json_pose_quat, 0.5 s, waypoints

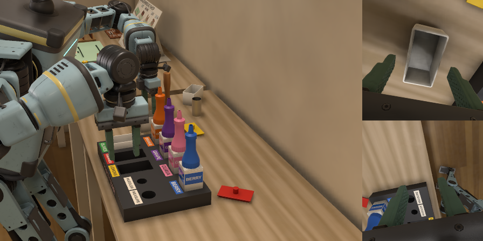R 349 -433 292, 0 0 -100, -94 -35 0, 45. L 340 282 89, 0 1 -100, 48 -88 -1, 79. Base. Camera 509 -1392 829, -3 90 -43, 100 3 -1
{"right": {"position": [0.349, -0.433, 0.292], "rotation": [0.000, -0.822, 0.570, 0.000], "gripper": 0.045}, "left": {"position": [0.340, 0.282, 0.089], "rotation": [0.004, -0.969, -0.247, -0.001], "gripper": 0.079}, "base": [0.000, 0.000, 0.000]}

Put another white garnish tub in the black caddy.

{"left": {"position": [0.340, 0.280, 0.054], "rotation": [0.003, -0.968, -0.251, -0.006]}}
